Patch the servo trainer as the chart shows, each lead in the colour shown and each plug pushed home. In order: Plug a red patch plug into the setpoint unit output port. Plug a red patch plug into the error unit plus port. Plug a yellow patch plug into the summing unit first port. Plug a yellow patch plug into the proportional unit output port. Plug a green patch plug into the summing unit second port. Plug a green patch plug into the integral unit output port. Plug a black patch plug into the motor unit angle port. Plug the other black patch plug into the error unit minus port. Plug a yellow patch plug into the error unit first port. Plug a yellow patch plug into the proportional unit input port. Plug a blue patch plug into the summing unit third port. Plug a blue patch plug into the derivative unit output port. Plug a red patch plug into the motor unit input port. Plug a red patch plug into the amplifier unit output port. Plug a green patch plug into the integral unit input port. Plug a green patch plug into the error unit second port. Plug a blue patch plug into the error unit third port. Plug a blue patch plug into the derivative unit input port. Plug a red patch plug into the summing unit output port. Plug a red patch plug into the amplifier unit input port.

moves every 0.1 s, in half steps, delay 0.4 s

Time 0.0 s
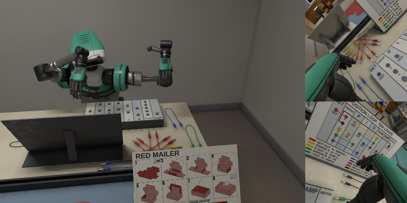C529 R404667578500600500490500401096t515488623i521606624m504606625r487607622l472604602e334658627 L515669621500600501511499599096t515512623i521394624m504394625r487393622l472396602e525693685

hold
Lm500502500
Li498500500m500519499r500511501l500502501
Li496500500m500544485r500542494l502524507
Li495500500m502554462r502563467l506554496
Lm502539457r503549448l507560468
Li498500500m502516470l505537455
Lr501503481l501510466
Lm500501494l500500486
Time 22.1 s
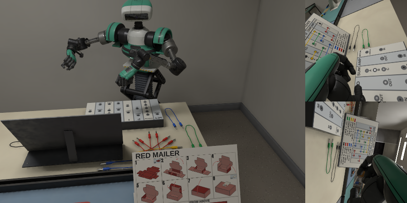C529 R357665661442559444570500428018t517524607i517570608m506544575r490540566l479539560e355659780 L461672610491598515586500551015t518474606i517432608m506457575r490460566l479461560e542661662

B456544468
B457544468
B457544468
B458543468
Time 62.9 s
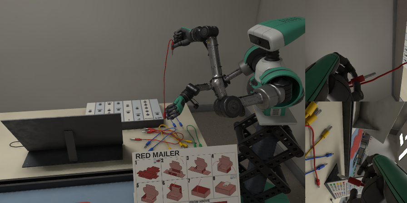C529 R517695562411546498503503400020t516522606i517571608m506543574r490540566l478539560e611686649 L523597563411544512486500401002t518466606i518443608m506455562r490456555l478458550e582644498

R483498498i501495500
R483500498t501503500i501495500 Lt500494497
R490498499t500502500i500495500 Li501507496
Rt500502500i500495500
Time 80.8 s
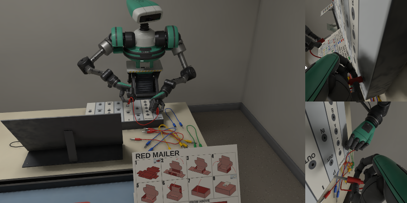C529 R466696598522566428595500530001t517534606i522556609m506545563r490543556l478541551e384671689 L508716603510558419599499512002t516466606i518443608m506455562r490457556l478458551e569697714

L500504500
hold
hold
Lt504486493i503514491
Lt501495498i501505498
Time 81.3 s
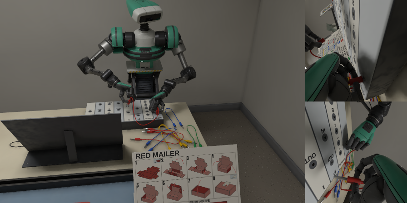C529 R466696598522566428595500530001t517534606i522556609m506545563r490543556l478541551e384671689 L508716603510558419599499512002t516466606i518443609m506455562r490457556l478458551e569697714

Lt500501500i500499500
Lt500502500
Lt500503501i500498500
Lt500503501i499498500
Lt500505500i499493499m500501502r500501501l500501501
Lt501507500i499491499m500501506r500500503l501503503
L500498500t501504500r500501504l500501504
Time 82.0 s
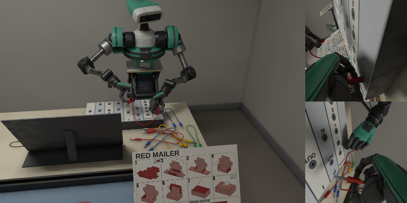C529 R466696598522566428595500530001t517534606i522556609m506545563r490543556l478541551e384671689 L508717604510558420599499512004t516467606i518442609m506455562r490457556l478458551e569697714

Lt501501500i500497500m500500506r500501503l501501503
Lm500500506r500502506l501500505
hold
Lr500502503l500500503
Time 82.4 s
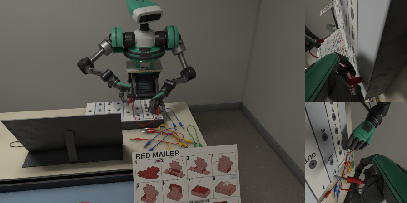C529 R466696598522566428595500530001t517534606i522556609m506545563r490543556l478541551e384671689 L508717603511558420599499512014t516474607i517434608m506456566r490457558l478461553e569697714

L500496508m500500502r500500502l500500502
L498492517m500500503r500500501
L497486527m500500501r500500501
R503498500 L497480535e506510522
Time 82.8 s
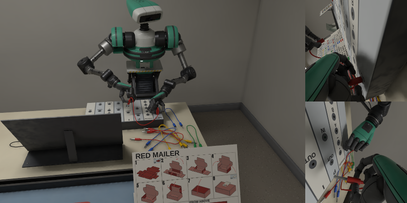C529 R466696598522566428595500530001t517534606i522556609m506545563r490543556l478541551e384671689 L508717603510558419599499512015t517474607i517432608m506456572r490459564l479461558e569697714

R513494501499502499500 L501466531501502501500e509502514
R528492502494502497500 L508450521503506500500e517490500
R547488503493504496500 L521436506506510500500
R560488504491506495500 L540434496507512501500
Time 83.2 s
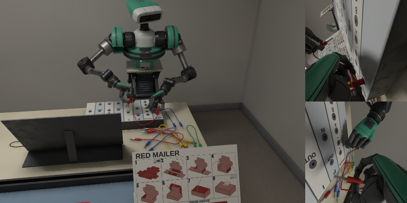C529 R466696598522566428595500530001t517534606i522556609m506545563r490543556l478541551e384671689 L507715608510558419599499512015t517474607i517432608m506456575r490460566l479461559e570697716

R568488504490508493500 L560442486507512501500
R568496504487510493500 L574456482507512501500
R565504504484510491500 L583472482507512501500
R562518504483510489500 L583484482506510503500
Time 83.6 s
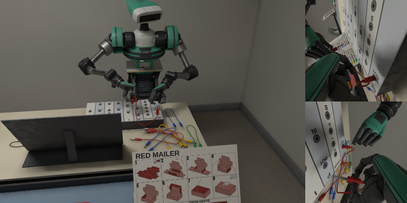C529 R473694598522563425596499528001t517534606i522556609m506545563r490543556l478541551e386672688 L510704611506560421600499507015t517474607i517432608m506456574r490460566l479461559e574696717

R553534506481512491500 L569494485504506501500
R540544505481512491500 L551500490503504500500
R524544504484510491500 L527502495
R511538503487508493500
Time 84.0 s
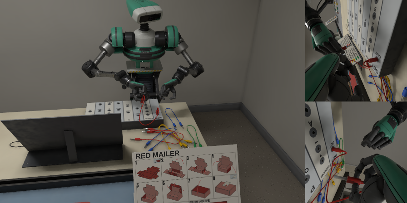C529 R487694598520554418598496521001t517534606i522556609m506545563r490543556l478541551e392676686 L526696608499564423600499498015t517474607i517432608m506456574r490460566l479461559e583688714

R501522501 L500498500500500500500
hold
R500500500
hold
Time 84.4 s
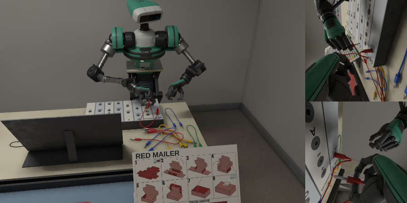C529 R495702599517543411599491514001t517534606i522556609m506545563r490543556l478541551e399686690 L535696606497566425600500496015t517474607i517432608m506456574r490460566l479461559e586685714

hold
hold
hold
L499502501
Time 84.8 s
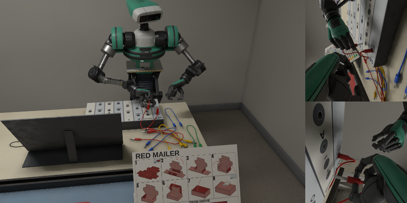C529 R495704599516541410599491514001t517534606i522556609m506545563r490543556l478541551e401689692 L535696606497566425600500495015t517474607i517432608m506456574r490460566l479461559e586685714

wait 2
L500498500
hold
R500502500
R499510499
R500514497
R500512500500502500500
R500510500
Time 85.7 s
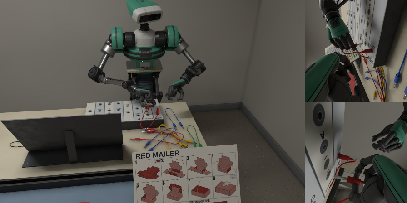C529 R495704599516541410599491513001t517534606i522556609m506545563r490543556l478541551e401689692 L534696606497566425600500496015t517474607i517432608m506456574r490460566l479461559e586685715

R500512500
R500510500
hold
hold
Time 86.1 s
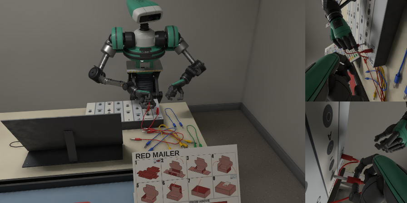C529 R495707599515541410599491513001t517534606i522556609m506545563r490543556l478541551e401690693 L534696606497566425600500496015t517474607i517432608m506456574r490460566l479461559e586685714

hold
R497502506503500500500t502514492i500484489
R495506509508500500500t502516491i501483488
R495506506514498502500
R496504502520498502500
